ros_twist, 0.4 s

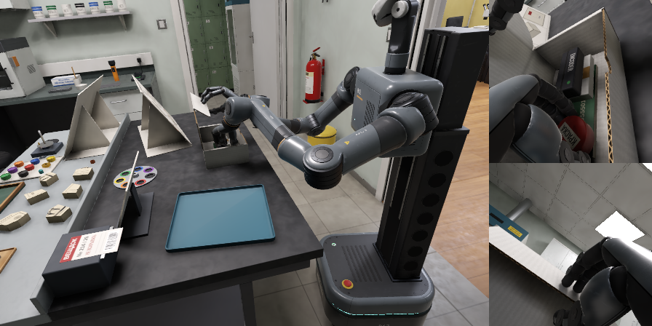R 688 -97 188, 90 27 -33, 32 9 94, 31, tips 16 23 124, 26 69 125, 6 72 125, -15 71 121. L 624 -22 31, 2 -1 -100, -68 73 -2, 42, tips 17 -16 124, 26 -75 124, 6 -75 125, -14 -43 57. Base. Camera 498 936 500, 6 -87 -48, -100 -2 -8

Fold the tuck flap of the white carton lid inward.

right_twist: {linear: {x: -0.017, y: -0.005, z: 0.004}, angular: {x: 0.05, y: 0.07, z: 0.02}}
right_gripper: {position: 0.030}
right_thumb: {thumb_x: 0.000, thumb_y: -0.005, thumb_z: 0.000}
right_index: {index_x: -0.001, index_y: 0.010, index_z: 0.000}
right_middle: {middle_x: 0.000, middle_y: -0.004, middle_z: 0.000}
right_ring: {ring_x: 0.001, ring_y: 0.002, ring_z: 0.000}
left_twist: {linear: {x: 0.000, y: 0.000, z: 0.000}, angular: {x: 0.00, y: 0.00, z: 0.00}}
left_gripper: {position: 0.027}
left_thumb: {thumb_x: -0.004, thumb_y: 0.025, thumb_z: 0.008}
left_index: {index_x: 0.002, index_y: -0.012, index_z: 0.004}
left_middle: {middle_x: 0.000, middle_y: -0.013, middle_z: 0.004}
left_ring: {ring_x: 0.000, ring_y: 0.000, ring_z: 0.000}
cmd_vel: {linear: {x: 0.000, y: 0.000}, angular: {z: 0.000}}
